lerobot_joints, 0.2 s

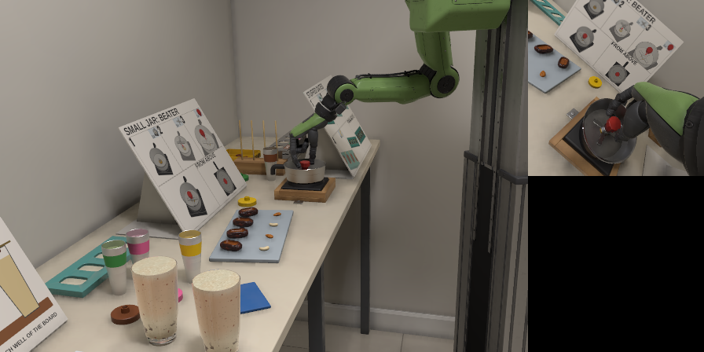R joints -24 17 119 -59 26, 351 -246 93, 0 0 -100, 97 -24 0, 10, tips -3 29 125, 32 63 126, 7 44 71, -10 41 63. Torso joints 905. Base. Camera 621 1272 510, -10 -95 -28, -99 11 -5
{"j1.pos": -24.5, "j2.pos": 16.7, "j3.pos": 118.9, "j4.pos": -59.2, "j5.pos": 25.9, "grip.pos": 10, "thumb_x.pos": -2.6, "thumb_y.pos": 28.8, "thumb_z.pos": 124.9, "index_x.pos": 31.9, "index_y.pos": 62.5, "index_z.pos": 125.7, "middle_x.pos": 6.8, "middle_y.pos": 44.5, "middle_z.pos": 70.6, "ring_x.pos": -9.8, "ring_y.pos": 41.0, "ring_z.pos": 62.7, "t1.pos": 905.1, "forward.pos": 0.0, "left.pos": 0.0, "turn_left.pos": 0.0}

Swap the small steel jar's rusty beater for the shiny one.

{"j1.pos": -24.5, "j2.pos": 16.8, "j3.pos": 118.9, "j4.pos": -59.2, "j5.pos": 25.9, "grip.pos": 0, "thumb_x.pos": 3.4, "thumb_y.pos": 37.8, "thumb_z.pos": 124.4, "index_x.pos": 27.5, "index_y.pos": 54.1, "index_z.pos": 124.2, "middle_x.pos": 6.8, "middle_y.pos": 44.5, "middle_z.pos": 71.3, "ring_x.pos": -9.8, "ring_y.pos": 41.0, "ring_z.pos": 62.9, "t1.pos": 905.1, "forward.pos": 0.0, "left.pos": 0.0, "turn_left.pos": 0.0}
